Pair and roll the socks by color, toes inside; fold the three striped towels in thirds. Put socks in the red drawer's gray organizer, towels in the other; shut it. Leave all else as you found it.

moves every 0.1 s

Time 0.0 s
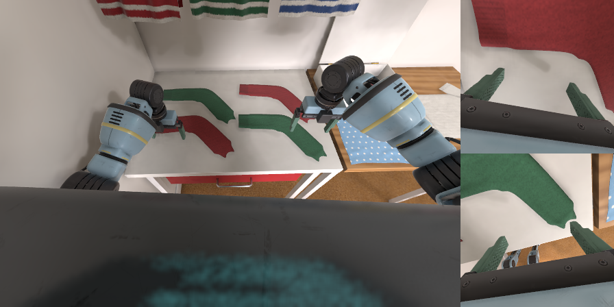C560 R569623346500600500600500495110e607577279 L438643355500600500600500495110e417600281 E502559

hold
E491497
E467488
E434475
E400463
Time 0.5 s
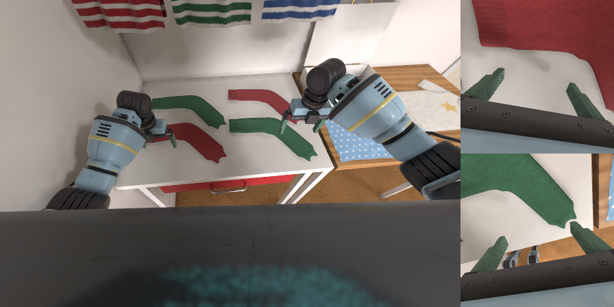C557 R555624352500600500600500506110e601578291 L425644346500600500600500506110e412601271 E496557

E376454
E366451
E371453
E392460
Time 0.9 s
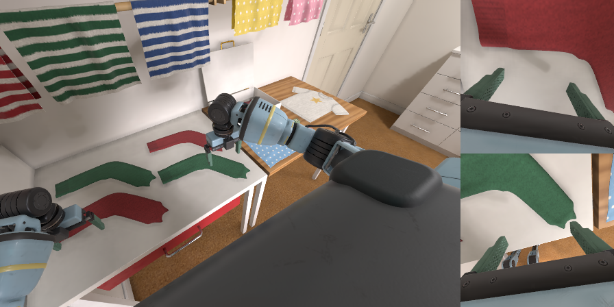C546 R485628361500600500582500557110e556582332 L376648288500600500582500557110e404605218 E465546

E425472
hold
hold
hold
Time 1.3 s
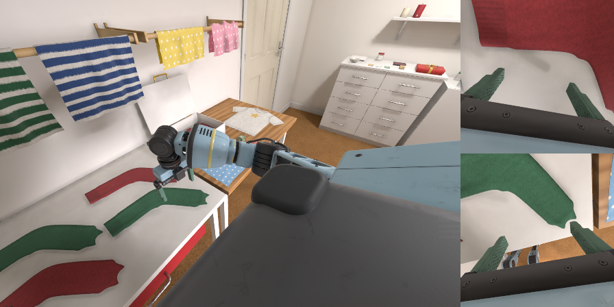C540 R451630352500600500565500576110e527584342 L365650254500600500565500576110e410607193 E450540

hold
hold
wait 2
E508498
E530491
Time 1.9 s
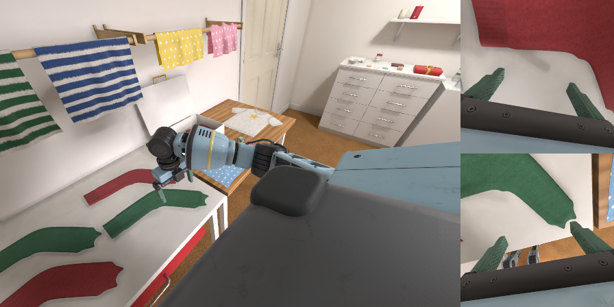C540 R453630352500600500566500575110e529584342 L365650255500600500566500575110e410607193 E451540

E563481
E597471
E622463
E632460
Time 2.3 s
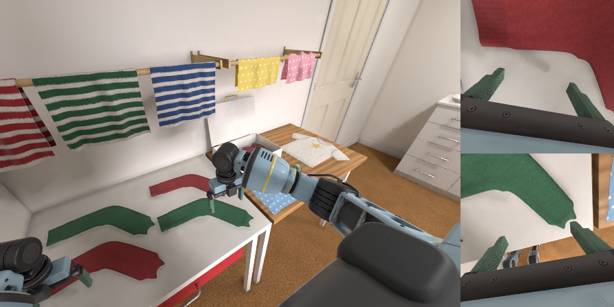C533 R506633359500600500590500543110e571587319 L387653304500600500590500543110e404610230 E474533

E625462
E603469
E568480
hold
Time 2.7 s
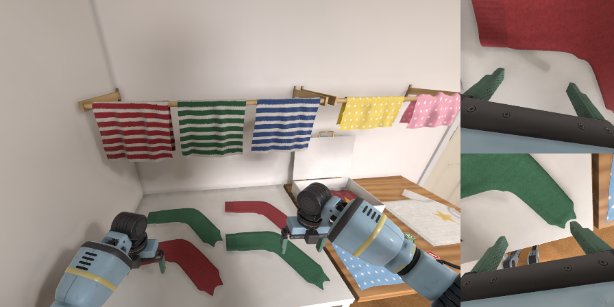C526 R559636344500600500600500503110e603590281 L429656342500600500600500503110e414613268 E498525

hold
hold
hold
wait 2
R484503496501505500460
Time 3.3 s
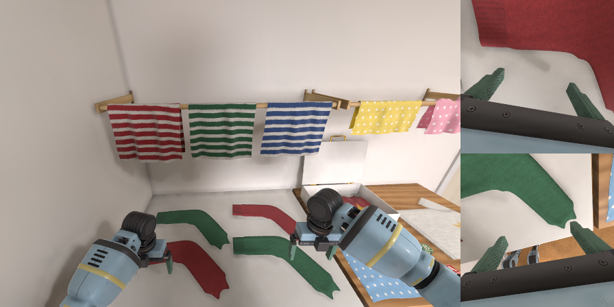C525 R563637342500600500600500500110e605590278 L432656344500600500600500500110e415613270 E500525

R467507491502511499460
R459509489503513499460
R460508490503513499460
R461508490503513499473
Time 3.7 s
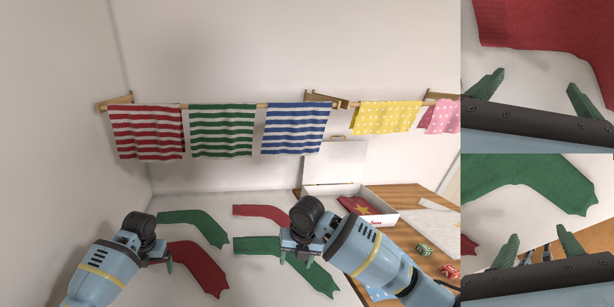C525 R550639339502600503599499485066e598595279 L432656344500600500600500500110e415613270 E500525

R461509489502513499500
R461508489502513499500
R461508490503513499500
R461509490503513499500
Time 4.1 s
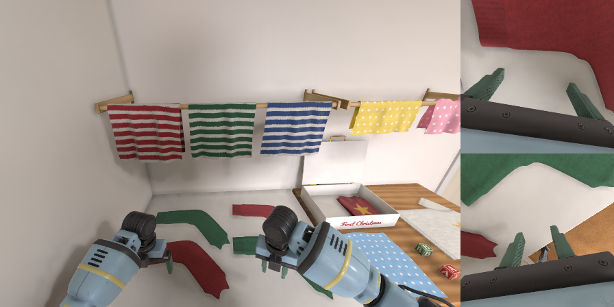C525 R530643334505600507593498464046e586601280 L432656344500600500600500500110e415613270 E500525

R461508490503513499500e471508503
R461508490503513499500e469507503
R461508490503513499500e467507501
R461509489502513499500e465507499
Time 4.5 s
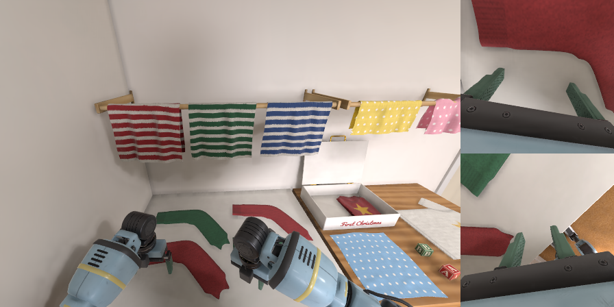C525 R513647329508599510584499446046e573605281 L432656344500600500600500500110e415613270 E500525

R461508489503513499500e465506499
R461508489503513499500
R464508490503512499500
R478504494502508499500
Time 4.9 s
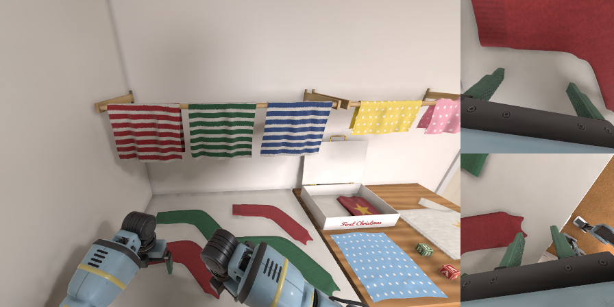C525 R497650325512599512572500431046e557607280 L432656344500600500600500500110e415613270 E500525

R493502498
R500500500
hold
R500500500
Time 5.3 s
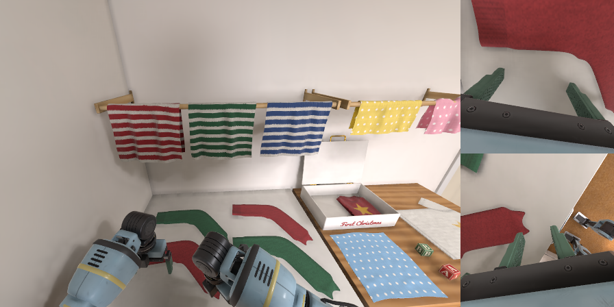C525 R495650324513598513570500429046e555607280 L432656344500600500600500500110e415613270 E500525

B507498500
B518495500
B531492501
B543490501
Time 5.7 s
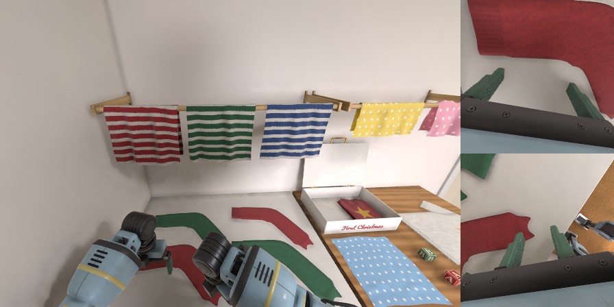C525 R495650325513598513571500429046e555607281 L432656345500600501600500500110e415614271 E500525

B552487501
B558486501
B561485501
B561485501
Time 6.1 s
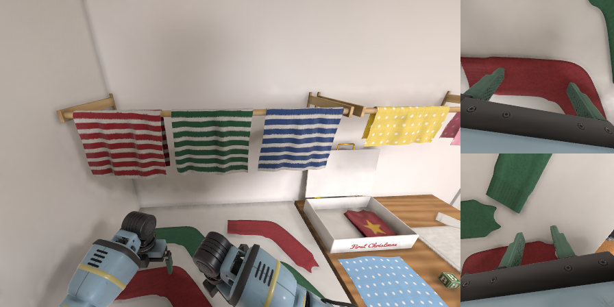C525 R495650324513598513571500429046e555607280 L432656344500600500600500500110e415613270 E500525

B558485501
B552487501
B543489501
B533492500
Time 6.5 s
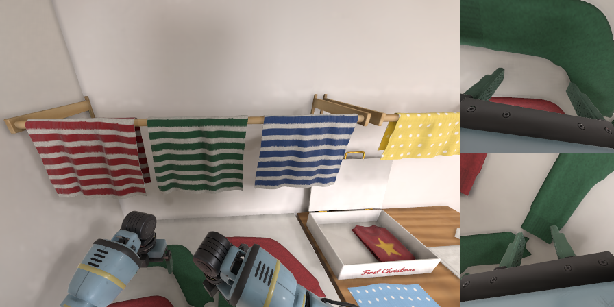C525 R495651324512598512571500429046e555607281 L432656344500600500600500500110e415613271 E500525

B521495500
hold
hold
hold
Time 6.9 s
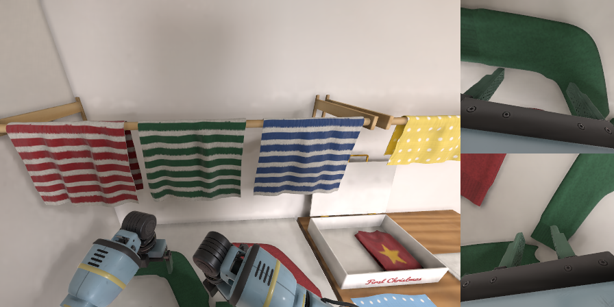C525 R495651324513598512571500429046e555607280 L432656344500600500600500500110e415613270 E500525

hold
hold
hold
hold
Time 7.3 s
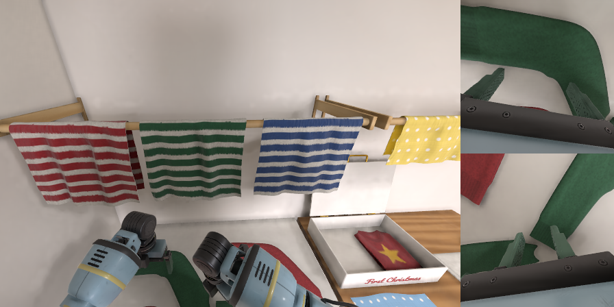C525 R495651324513598512571500429046e555607280 L432656344500600500600500500110e415613270 E500525

hold
E500508
E500532
E500565
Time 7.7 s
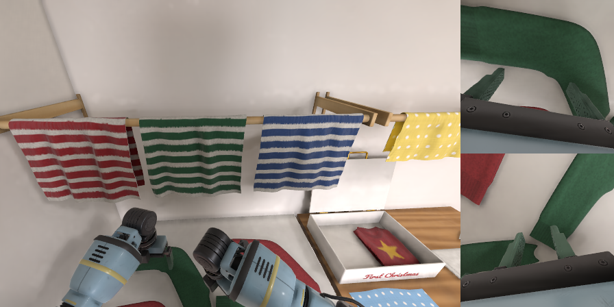C527 R495650324513598513571500429046e555606280 L432655345500600500600500500110e415612270 E500527

E500596
E500612
E500609
E500586
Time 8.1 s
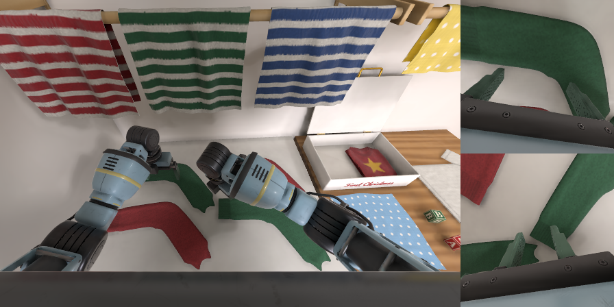C552 R496640329513598512570500429046e555596284 L433646350500600500600500499110e415603275 E500552

hold
hold
hold
hold
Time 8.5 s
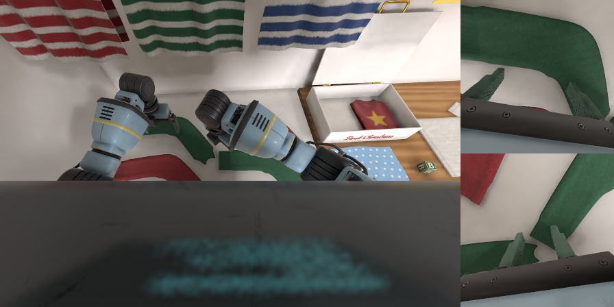C562 R496636332513598512570500428046e556593287 L433642353500600500600500499110e415599279 E500562

hold
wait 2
R491504499499501501500 L489501504500499500460
R482507499497503503500 L477503508500498500460
R478509499497503504500 L471504509500498500460
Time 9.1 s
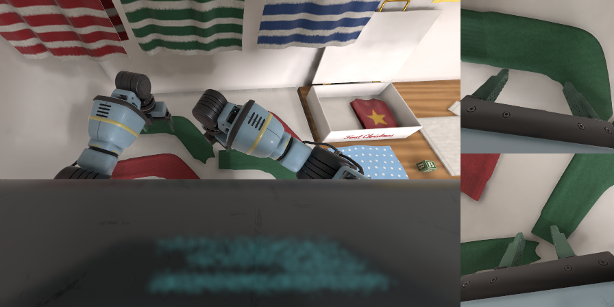C562 R492638332511599510568500427046e552593287 L428643355500600500600500501089e414598280 E500562

R478509500497503504500 L471504509500498500460
R479508499497503504500 L473503510500499500471
R479508499497503504500 L473503509500499500500
R479509499497503504500 L472503509500498500500
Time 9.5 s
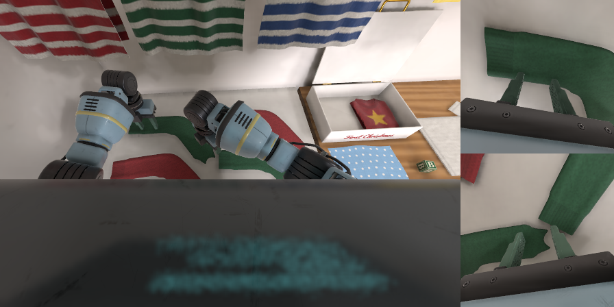C562 R484641332506600506565500424046e544592286 L418644358500600500600500502045e410594282 E500562

R479508499497503503500 L472503509500498500500
R479508499497503503500 L473502510500498500500
R480508499497503504500 L475503508
R488505500 L484502505500499501500
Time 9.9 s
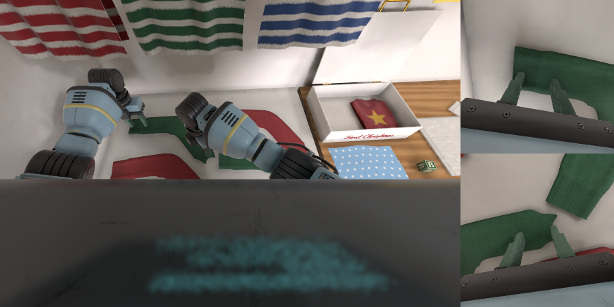C562 R474645331501600500561500421046e536590285 L405646363501600499600499505045e408589286 E500562

R496501500
hold
hold
hold
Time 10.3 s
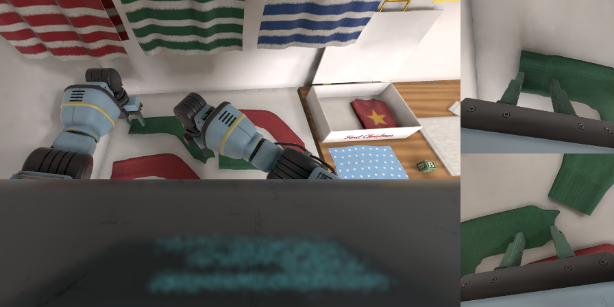C562 R473646331500600500561500421046e535589285 L403646363500600500600500506045e408588287 E500562

hold
R499504502 L500504500
R499508503 L501508500
R498510503 L501510500
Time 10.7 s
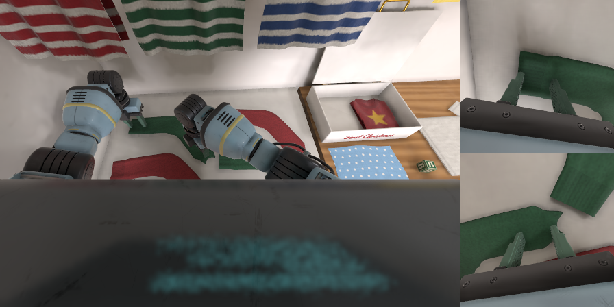C562 R473648332500600500561500421046e534589285 L404648363500600500600500506045e408588287 E500562

R499509503 L501509500
R499506502 L501506500
hold
hold
hold
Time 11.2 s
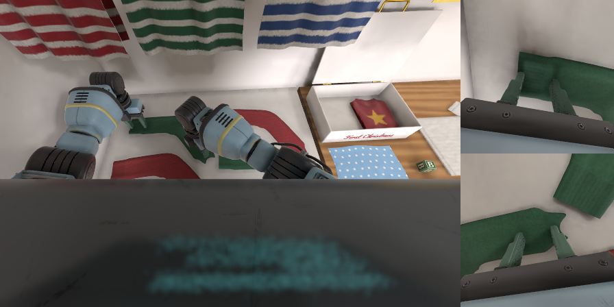C562 R472650333500600500561500421046e532588285 L404649364500600500600500506045e409588287 E500562

hold
R500501501 L501506499
R500503501 L501508500
hold
hold
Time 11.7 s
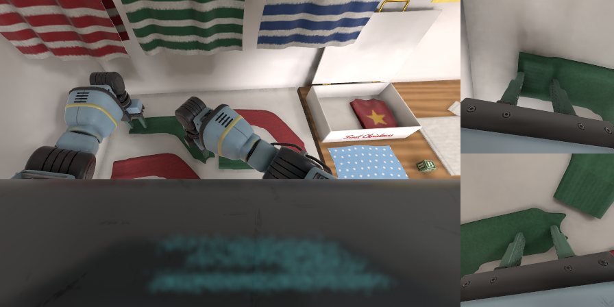C562 R472650333500600500561500421046e532588285 L404649364500600500600500506045e409588288 E500562

hold
R500502501500500500497 L502506499500500499497
L503505500
R500502500500501500497 L503504500500500500497
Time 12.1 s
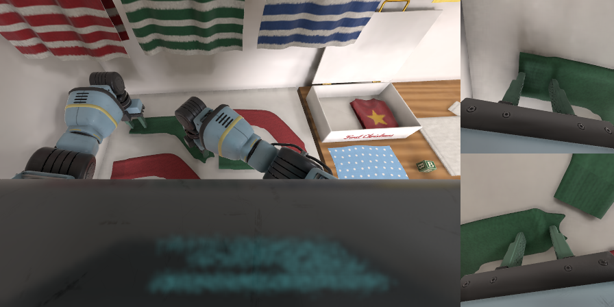C562 R472650333500600501561501421040e532589285 L404649364500600500600500506041e409588287 E500562

L503502500
R501502500499500500497 L505502500500500500497
L507502500
R501502500500500499497 L508502500500500499497
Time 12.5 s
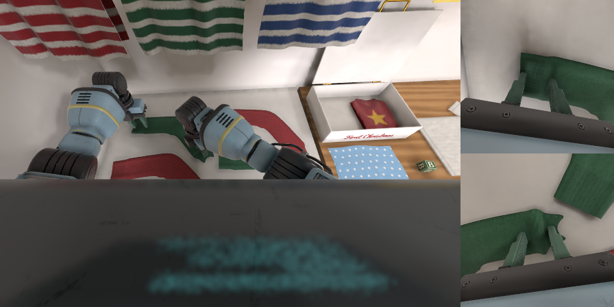C562 R472650333499600500561500421035e533589284 L406649364500600501600500506035e409589287 E500562

L508502500
R500502500500500500497 L508502500499500500497
L507502500499500500500
R501502500500500500497 L505502500500500499497
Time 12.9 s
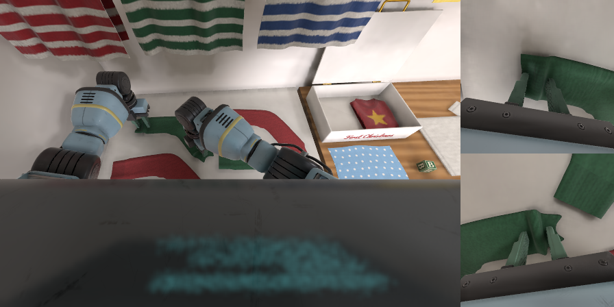C562 R472650333500600501561501421029e532589284 L409649364500600500600500506029e411589287 E500562

hold
R500502500499500500497 L500502499500500500497
hold
R500502500500500500497 L500502500499500500497
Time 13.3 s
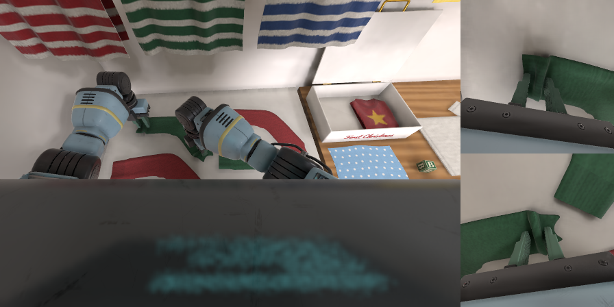C562 R472650333499600500561500421023e532588284 L409649364500600501600500506023e411590287 E500562

hold
R501502500500500499497 L500502499500500500497
hold
R501502500500500500497 L500502499500499500497
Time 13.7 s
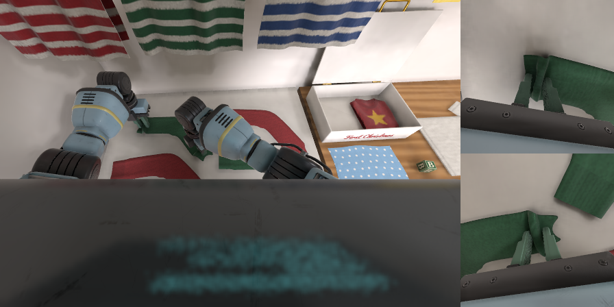C562 R472650333500600501561500421018e532588284 L409649364500600501600500506017e411590287 E500562

hold
R501502500499500500497 L500502500499500500497
hold
R500502500500500499497 L500502500500500499497
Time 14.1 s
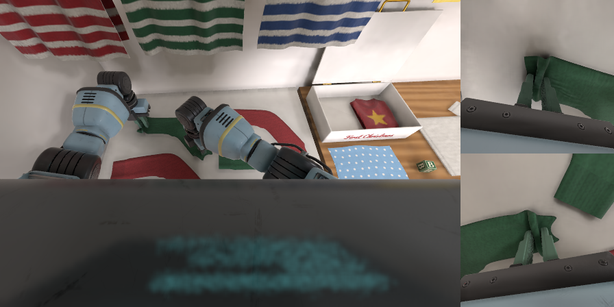C562 R472650333499600500561500421012e532588284 L410649364500600500600500506012e411589287 E500562

hold
R500502500500500500497 L499502499500500500497
hold
R501502499500500500497 L499502500500500500497
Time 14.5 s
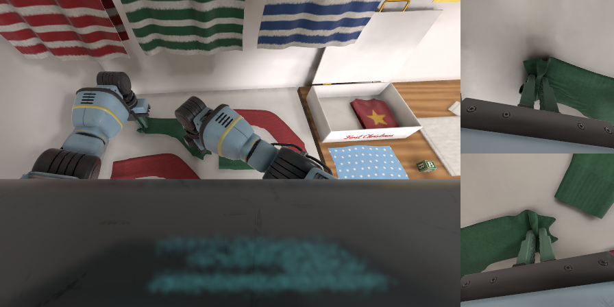C562 R472650333500600500561501421009e532588284 L409649364500600501600500506009e411590287 E500562

hold
R501496498500500499500 L501497498
R500489495501500498500 L504490495502500500500
R499483494502500497500e504498503 L506483494504500500497
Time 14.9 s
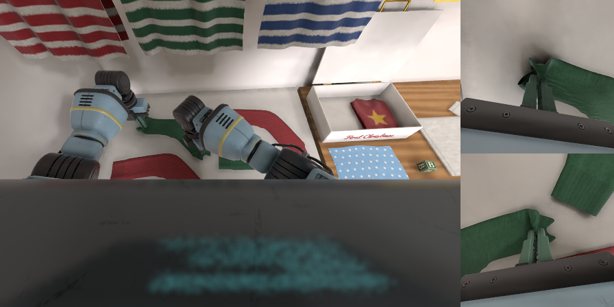C562 R472647331501600502561501421004e533589284 L411646362500600503600500506004e410591284 E500562

R499482492502500497500 L507482492504500500500
R508483489502500496500 L513483489504500500500
R521485484502501496500 L521485485504500500500
R528486482503501496500 L527486482504501500500
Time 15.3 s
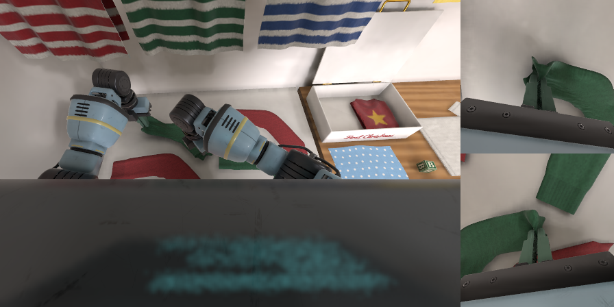C562 R478640326507600506560500420004e539591284 L418638357500600509600500506003e408597278 E500562

R530486481503501495500 L529486481505501500507
R529486480503501495500 L529486481505501500500
R529486481503501495500e527507500 L528486482505501500507
R529486481503502495500e529500506 L528486482505501500500
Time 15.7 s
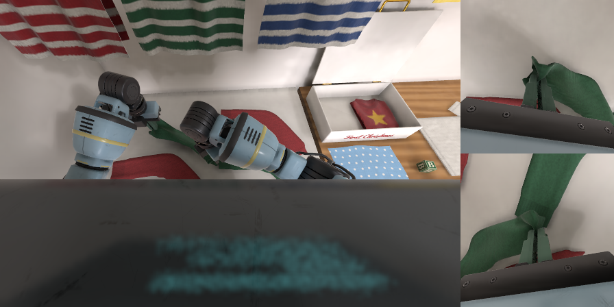C562 R490633317513599511559501419004e551597283 L430632348500598517600500504004e409603270 E500562

R529485482503502496500e531492512 L528486481505501500500
R531489486501501497500e535488513 L531489486503501500500
R536495493500500498500e539486512 L536495494501501500500
R539499497500500499500e542484510 L539499499
